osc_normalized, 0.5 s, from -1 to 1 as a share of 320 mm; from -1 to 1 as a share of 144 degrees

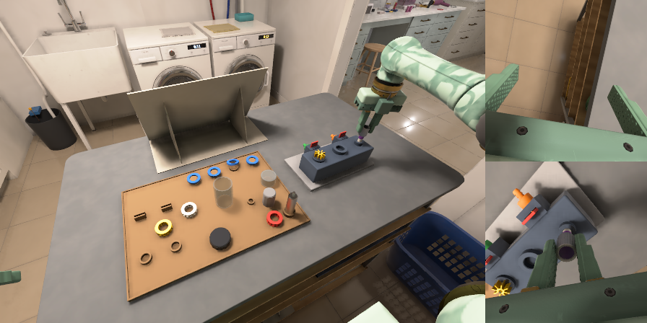R 501 -613 136, 1 1 -100, -49 -87 -1, 23. L 476 363 80, 42 0 -91, 0 -100 0, 110. Base. Head -25 44. Camera 161 -35 526, 65 -30 -70, -42 -91 0

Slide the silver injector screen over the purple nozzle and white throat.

[0.001, 0.000, -0.038, 0.000, 0.000, 0.000, 0.73, 0.000, 0.000, 0.000, 0.000, 0.000, 0.000, -1.00, 0.000, 0.000, 0.000, 0.000, 0.000]
